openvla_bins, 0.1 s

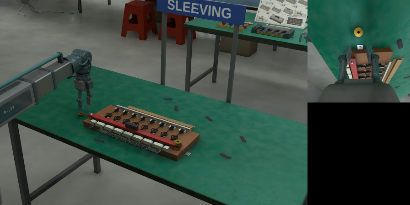R -318 8 1822, -1 89 45, 57 -37 74, 42. Base. Camera 903, 1 -89 -45

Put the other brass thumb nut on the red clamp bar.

125 131 132 128 120 123 111 128 128 128
